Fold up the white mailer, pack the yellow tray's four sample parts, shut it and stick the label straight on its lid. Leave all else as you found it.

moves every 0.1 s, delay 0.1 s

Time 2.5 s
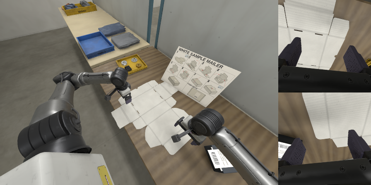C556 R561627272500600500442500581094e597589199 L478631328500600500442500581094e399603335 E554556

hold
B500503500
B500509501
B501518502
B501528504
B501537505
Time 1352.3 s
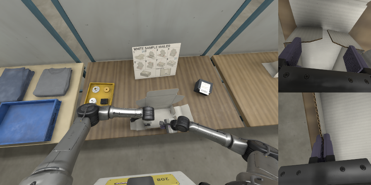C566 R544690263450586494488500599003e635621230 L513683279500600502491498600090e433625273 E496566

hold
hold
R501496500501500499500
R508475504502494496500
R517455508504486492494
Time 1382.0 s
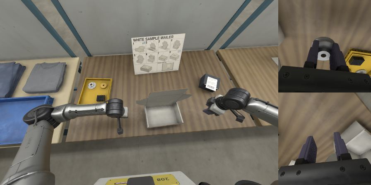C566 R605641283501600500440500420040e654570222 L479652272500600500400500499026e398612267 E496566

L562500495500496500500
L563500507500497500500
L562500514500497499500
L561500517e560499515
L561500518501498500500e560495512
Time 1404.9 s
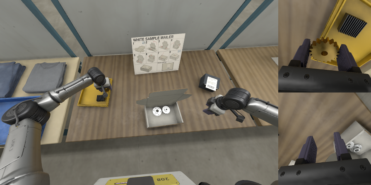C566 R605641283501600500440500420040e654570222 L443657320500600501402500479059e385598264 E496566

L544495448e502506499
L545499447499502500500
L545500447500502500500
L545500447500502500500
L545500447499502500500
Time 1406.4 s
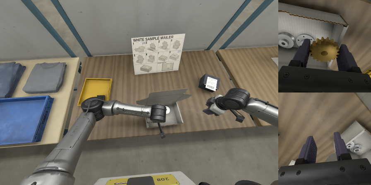C566 R606641283501600500440500420040e654570222 L528661270499600500401499488059e447620277 E496566

L514547501e513517487
L503543501e503515488
L499532501
L498521501
L498511501
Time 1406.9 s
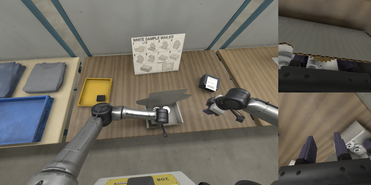C566 R605641283501600500440500420040e654570222 L532680270500600500401500488059e451627271 E496566

L499506500500500500512
hold
hold
hold
hold
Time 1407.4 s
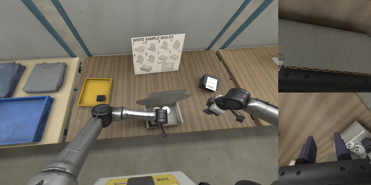C566 R605641283501600500440500420040e654570222 L532682270500600500401500488071e451627271 E496566

hold
L500469501500500500503
L498438501e497477518
L487431501e489473520
L472444500500501500500
L450468497
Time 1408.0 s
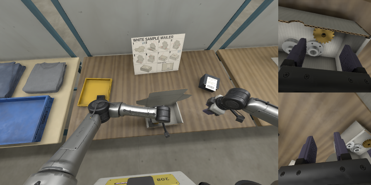C566 R606641283501600500440500420040e654570222 L528659271501600500401501488074e445618278 E496566

L432490497500501501500
L424501498499502501500
L423503500e422489484
L426505509500501500500e424483479
L428507520500501501500e429479475
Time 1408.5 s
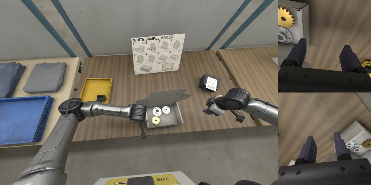C566 R605641283501600500440500420040e654570222 L492655270500600500400501491074e406613271 E496566

L431508531499501501500
L435509538500501500500
L437509541500501500500
L437509541
L437509541500501500500
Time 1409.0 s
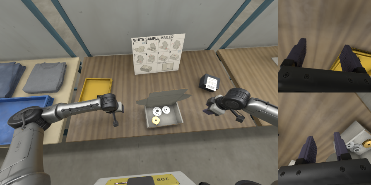C566 R605641283501600500440500420040e654570222 L456659288500600500400500493074e379602257 E496566

L437509541e477482483
L437509541
L441508538501501501500
L464505523
L488501508
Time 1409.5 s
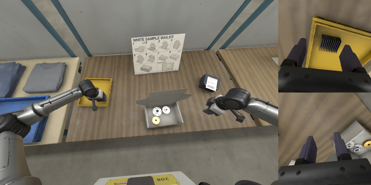C566 R605641283501600500440500420040e654570222 L423664309500600500400500494074e371595250 E496566

L501500501500500500500
hold
hold
hold
hold
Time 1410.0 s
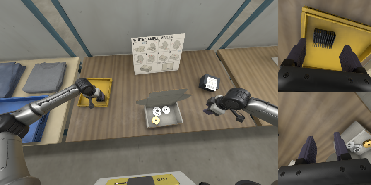C566 R605641283501600500440500420040e654570222 L422664310500600500400500494074e371596250 E496566

L501500499
L501500499
L501500500
hold
hold
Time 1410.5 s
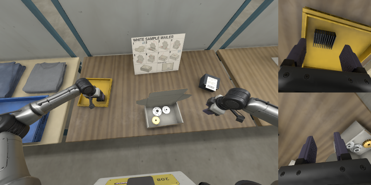C566 R605641283501600500440500420040e654570222 L423664310500600500400500494074e371596250 E496566

hold
L499514506500499500500
L498529511500498500500
L500536509500498500500
L500534504
L499525501
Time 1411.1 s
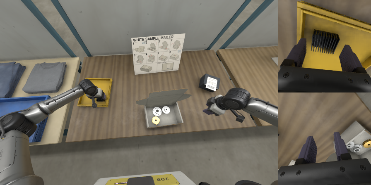C566 R605641283501600500440500420040e654570222 L422676314500600500400500492074e376602253 E496566

L499514500
L500506500
hold
hold
L501500500500500500460
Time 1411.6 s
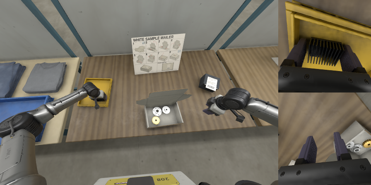C566 R605641283501600500440500420040e654570222 L422681314500600500400500492074e377604253 E496566

L501500500500500500460
L500500500500500500460
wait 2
L500500500500500500460
L500500500500500500460
L500500500500500500490
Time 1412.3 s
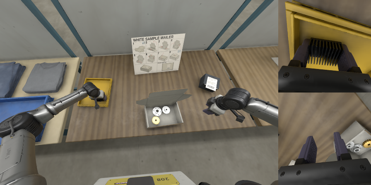C566 R605641283501600500440500420040e654570222 L422681314500600500400500492060e377604253 E496566

L500500500500500500490
L500500500500500500490
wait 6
L500499500
hold
hold
L499500501
hold
L500499500
L500494500e498494501
L501485499
L507468495
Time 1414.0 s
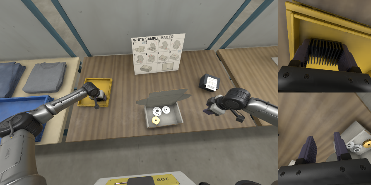C566 R605641283501600500440500420040e654570222 L422679314500600500400500492060e376602253 E496566

L516454489
L530456480500499500500
L541465471
L548475466e506497509
L551483465e512502514
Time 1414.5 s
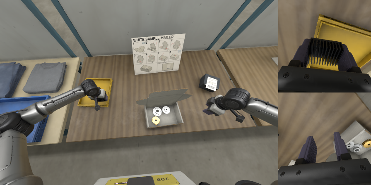C566 R605641283501600500440500420040e654570222 L437659304500600501400500491060e375597254 E496566

L552491464499499500500
L553497463
L553500462
L553500463
L553500463500499500500
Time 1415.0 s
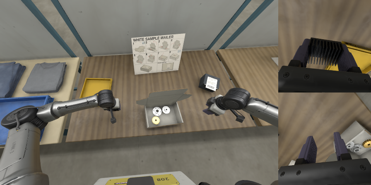C566 R605641283501600500440500420040e654570222 L465656284500600500400500490060e388606263 E496566

L553500465e544521521
L556500473e551519522
L560500484500500499500e558517521
L562500495e562514518
L563500501e564510515
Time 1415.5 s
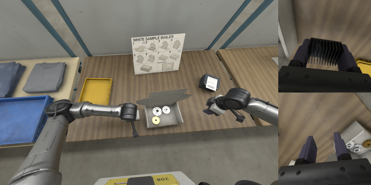C566 R605640283501600500440500420040e654570222 L496656270500600500401500489060e418615275 E496566

L564500504500499500500e565506512
L564501504e564502508
L564500505
L563500505
L563501505
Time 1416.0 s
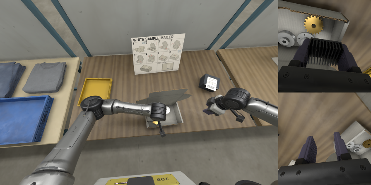C566 R605641283501600500440500420040e654570222 L530656272499600500401499488060e453617278 E496566

L561505505
L547522504
L529540502e527508486
L511547501e512512487
L502543502
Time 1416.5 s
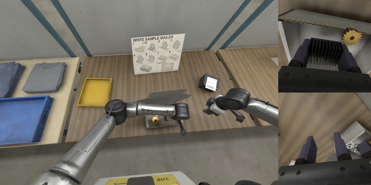C566 R605641283501600500440500420040e654570222 L555668273499600500401499488060e474619271 E496566

L499532502
L499521501
L499512501
L499506501500500500512
L499502501
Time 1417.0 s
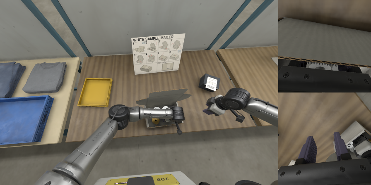C566 R605641283501600500440500420040e654570222 L555681274500600500401500488060e475623268 E496566

hold
hold
hold
hold
R495496504500495502500 L500473500
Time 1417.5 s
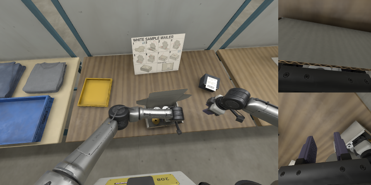C566 R605641283501600500440500420040e654570222 L555681274500600500401500488072e474623268 E496566

R490492507501489503500 L500446500500500500483e495480517
R487491510501487503500 L498434501500501500500e495475520
R487491509501487504500 L492437501500504500473e492476519
R488491509501487504500 L474448500502514499500e474479521
R488491509501487504500 L456460501503524498500e455481523
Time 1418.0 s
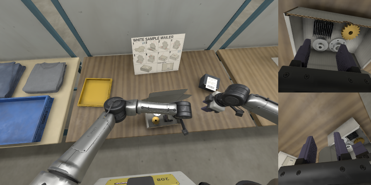C566 R600636287494600501459498409040e653572226 L550651274501600502400501498048e468612278 E496566

R486492509501487504500 L444469503503530498500
R486492509501487503500 L441472503503533498496
R487492510501487503500 L440474502503533497500
R487493511501487504500 L441475503503533497500
R486493512501487504500 L445477508504535498500
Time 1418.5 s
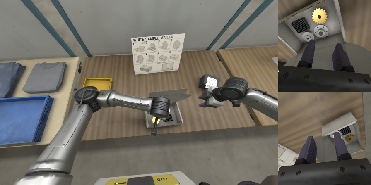C566 R592632293487599500483498401040e652576231 L519636275509599505416505554041e435602286 E496566

R485493514501487504500 L452480514504536498500
R485495516501488503500 L465486523504536497500
R484496517501488503500 L476491531504537497500
R484497518501488503500 L483495535504537497500
R486497517501490503500 L487496534504534497500
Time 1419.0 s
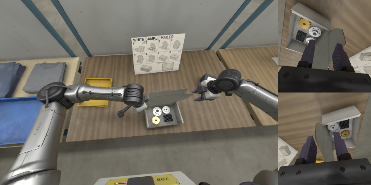C566 R584629301481598498507499400040e647583242 L502629288518598504469502595041e412591284 E496566

R491498510500494502500 L492498522503521498500
L498500507501508499500
hold
hold
R497513500501500500490 L502511501500499501490
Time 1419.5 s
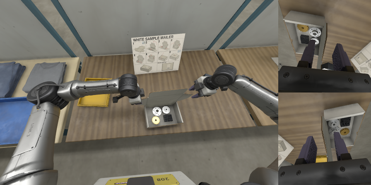C566 R581628304479598497512500401040e646584245 L500628294521598502488500599041e409590283 E496566

R495525498501501500480 L505523501500500501480e507509500
R495528497500501500500 L507528500
R496524498500500500476 L506524500501500500480
R496518500500500500500 L504518501
R497511501 L502511500
